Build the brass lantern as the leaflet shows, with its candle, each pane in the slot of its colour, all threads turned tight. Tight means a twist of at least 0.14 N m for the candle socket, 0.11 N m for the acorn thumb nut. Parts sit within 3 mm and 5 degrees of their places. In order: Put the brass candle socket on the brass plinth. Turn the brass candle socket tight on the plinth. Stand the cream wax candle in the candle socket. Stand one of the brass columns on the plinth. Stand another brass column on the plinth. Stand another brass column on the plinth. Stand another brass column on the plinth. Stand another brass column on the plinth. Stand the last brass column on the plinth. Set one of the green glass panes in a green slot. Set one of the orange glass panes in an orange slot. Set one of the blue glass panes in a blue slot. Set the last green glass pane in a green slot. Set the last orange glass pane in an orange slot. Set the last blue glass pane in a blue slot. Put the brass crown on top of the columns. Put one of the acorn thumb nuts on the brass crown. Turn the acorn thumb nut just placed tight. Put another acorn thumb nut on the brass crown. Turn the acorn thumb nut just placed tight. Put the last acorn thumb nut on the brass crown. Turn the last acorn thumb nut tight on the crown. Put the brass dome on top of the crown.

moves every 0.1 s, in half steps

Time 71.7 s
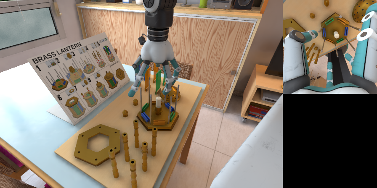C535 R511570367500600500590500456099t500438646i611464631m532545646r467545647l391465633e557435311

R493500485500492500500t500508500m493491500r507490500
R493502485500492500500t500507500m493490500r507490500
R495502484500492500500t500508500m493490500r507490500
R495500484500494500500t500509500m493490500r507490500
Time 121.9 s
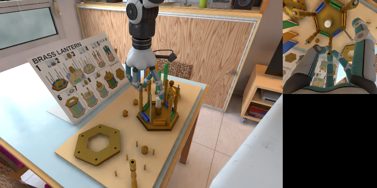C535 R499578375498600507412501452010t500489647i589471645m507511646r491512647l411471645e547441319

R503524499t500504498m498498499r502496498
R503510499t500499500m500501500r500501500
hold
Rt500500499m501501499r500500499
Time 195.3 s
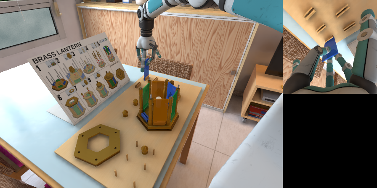C535 R506592457500600500413500550003t500492646i603467637m506508648r493508648l397466637e544500367

Ri494502504m496494496r505494496
R501488498i494502504l502501501
R501472498i493502504l503501502
R501456482500496500500l504502503
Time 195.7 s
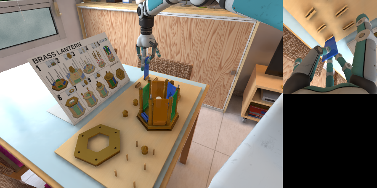C535 R506590457500600500413500550003t500492646i597469641m506508648r493508648l401468640e544499366

R499446456500488500500
R496440432500482500500
R495438413500476500500t500505497l500500499
R493438400500470500500
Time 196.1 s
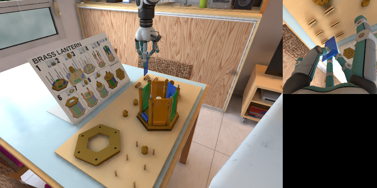C535 R505576442500600501407500536003t500492646i594470643m506508648r493508648l405469642e545477358

R494436394500466500500l501500500
R493436391498464499500
R493434391498462499500
R493436391498460499500m497494496r506494495l502500501
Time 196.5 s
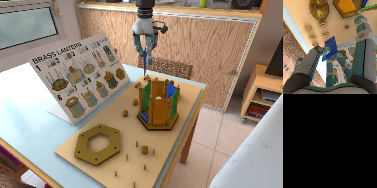C535 R503563419500600501400500510003t500492646i594470643m506508648r493508648l405469642e547455341

R495436392498460499500
R493436391497460501500
R492434393497460501500
R494436394498460499500
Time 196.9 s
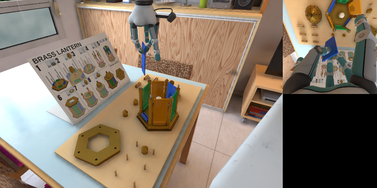C535 R502549396499600501402499480003t500492646i594470643m507508648r494508647l407469643e553441323

R495436392498462499500
R493438391498464499500m496495497
R491444390498468499500
R492468398496472498500
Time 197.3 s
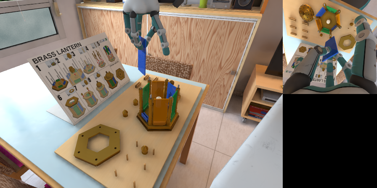C535 R500538372500600501410500456003t500492646i594470643m507508648r494508647l407469643e561433305

R495530429496480500500
R499588465497490501500
R501610489
R501602498
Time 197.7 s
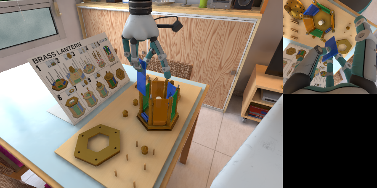C535 R499556365500600500414500450003t500492646i594470643m507508648r494508647l407469643e559433305

R502574501
R503544499
R503516499
hold
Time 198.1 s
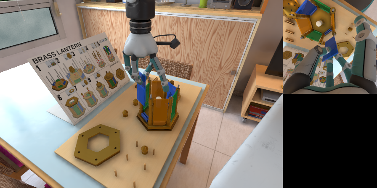C535 R499564365500600500413500450003t500492646i594470643m507508648r494508647l407469643e554435310

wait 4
R504498500
hold
R504498502
R504498502
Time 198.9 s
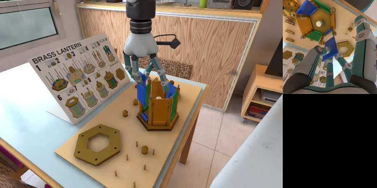C535 R499564365500600500413500450003t500492646i594470643m507508648r494508647l407469643e554435310

hold
hold
hold
R504500500500502500500
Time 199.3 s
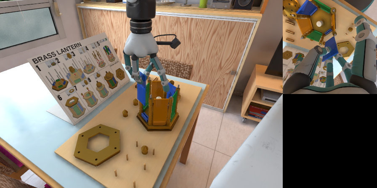C535 R499564365500600500413500450003t500492646i594470643m507508648r494508647l407469643e554435310

R506502501498506499500
R510500503
R513498505
R517500507
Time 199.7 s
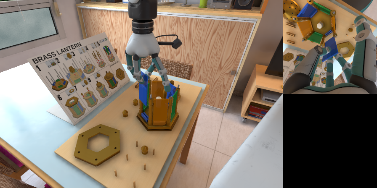C535 R501565366500600499412500452003t500492646i594470643m507508648r494508647l407469643e554436311

R519504508
R515512506
R510516503
R506512501
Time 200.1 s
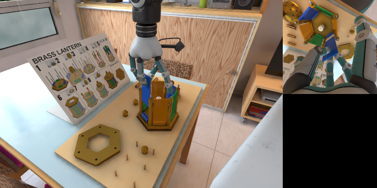C535 R503567368500600499412500452003t500492646i594470643m507508648r494508647l407469643e554436312

hold
hold
hold
hold
R500506500500502500500
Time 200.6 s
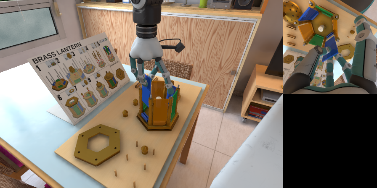C535 R504568368500600499412500452003t500492646i594470643m507508648r494508647l407469643e554436312

R500516500
R503528499
R503538499
R503542499
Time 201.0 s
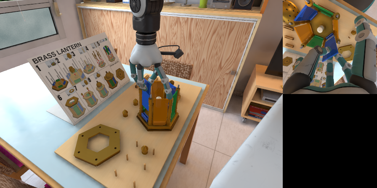C535 R503573368500600499412500453003t500492646i594470643m507508648r494508647l407469643e551438316

R503542499
R503534499
R503524499
R503520499
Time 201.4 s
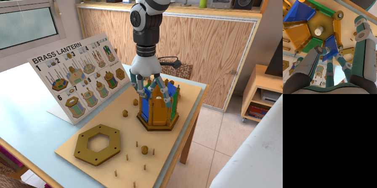C535 R503581368500600499412500453003t500492646i594470643m507508648r494508647l407469643e547441319

R503518499
hold
hold
R503498499
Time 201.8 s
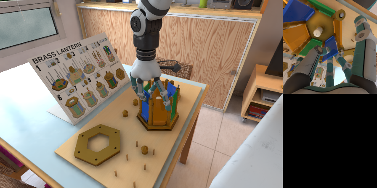C535 R503584368500600499412500453003t500492646i594470643m507508648r494508647l407469643e546442321

hold
hold
R500504500
R500510500501500498500t501503498m497496498r504496497
R500510500t500501499m499499499r501498499
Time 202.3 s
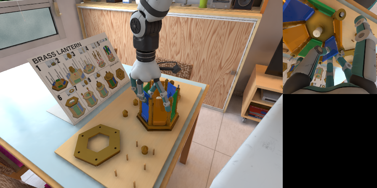C535 R503586368501600499412500453003t500492646i594470643m507508648r494509647l407469643e545443322

R503506499t500499500m500501500r500501500
hold
Rt500499500m501501500r500501500
Rt500499500r499501500
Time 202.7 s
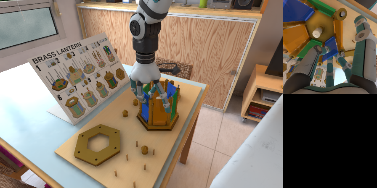C535 R503587368501600499412501453006t500491646i594470643m508509648r493510648l407469643e545443322

Rt500497500m502502500r498502500
Rt500495500i506498496m503504499r498503499l494498496
Ri511496493m502503499l488496493
Rt500497500i512496492m500502499l487496492
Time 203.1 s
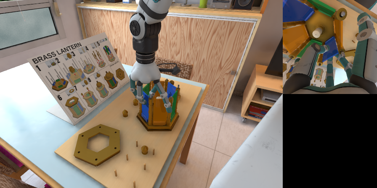C535 R503587368501600499412501453014t500486646i601467638m510512647r491512647l398466638e545443322

Ri510497493l488497491
R501488498i508497493
R501474498i506498495l496499497
R502454501i505498496l496498496
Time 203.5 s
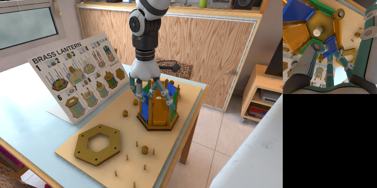C535 R503583367501600499412501453015t500485646i611464631m509513647r491513647l390465632e546442321

R502442501r500499500
R502448501
R503464499
R503482499l499500499
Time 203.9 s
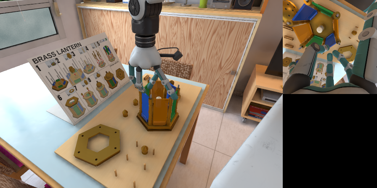C535 R503574368501600500412501453014t500485646i613463629m509513647r491512647l388463630e550438315

hold
R503498499
hold
Rt500499501r500501500
Rt500484506m509512505r491513505
R502498501t500451507m530541506r470541506
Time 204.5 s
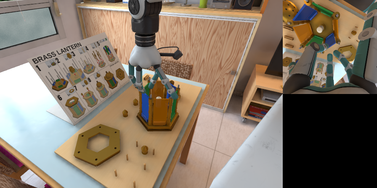C535 R503574367501600499412501453032t500475651i613463629m514519650r486519650l387463629e551438315

Rt500424495m547565494r453565494
Rt500424479m549567478r451567478
Rt500452478m534547475r466547475
Rt500474482
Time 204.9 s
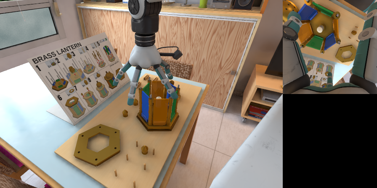C535 R503574368501600499412501453158t500393635i613463629m566591634r434591634l387463629e551438315

R503498499
Rm502502497
hold
hold
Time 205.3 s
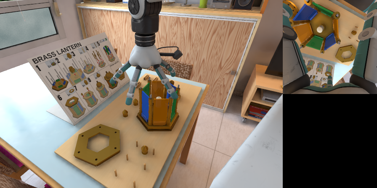C535 R503574368501600499412501453158t500384628i613463629m569595629r431596629l387463629e551438315

R489500492t500501501i498501501m499499501r501499501l502501501
R472504480t500505504i494502503m497496503r503495503l506502503
R443508462500498500500t500508507i491503505m494492505r506492505l509503505
R418512446502496501500t500510508i490503506m493491507r506491506l510503506
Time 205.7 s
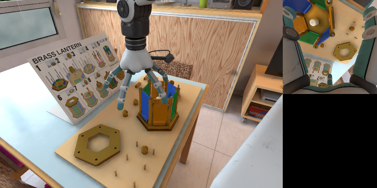C535 R494575362501600500412501452158t500390633i605466634m565589634r435589634l395466634e547439315

R401514435502496501500t500511508i490503506m493491507r506491507l510503507
R396514432499496502500t500511508i490503507m494491508r506491508l511503508
R394516431499494502500t500509506i494502504m497496504r506492507l505502504
R399526434t500503502i496502503m497496503r503496503l505502503
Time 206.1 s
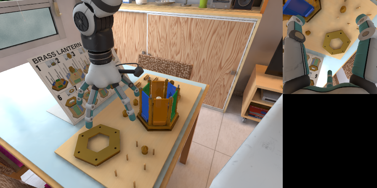C535 R474578349502600500414501450158t500401642i596469640m559581641r441580641l405469641e535444312

R420556447500496504500t500503502i496502503m497496503r502497502l504501503
R444590465t500500499i496501502m497495503r503497502l505502503
R473610483t500499499i500500501m500499500r501500500l501500500
R496610495499500502500t500498499i501500500m500501500r500501500l501500501
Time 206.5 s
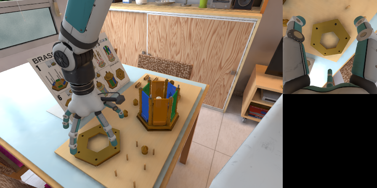C535 R460599341501600500415501448158t500402642i593470642m557577643r444577643l409470643e520455313

R504584500t500502501i495501502m497497502r502497502l505502502
R504552500t500500501i498501501m500501500r499500500l500500501
R502522501t500501501i498501501m500499500r500499500l501500500
R504506500t500501501i501500500m501501499r499501499l498499499
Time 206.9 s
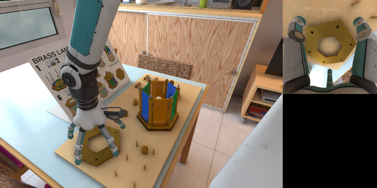C535 R461609341500600500415500448158t500403643i591471643m556577643r444577644l410471644e514463316

hold
hold
hold
R501506503
R501514503
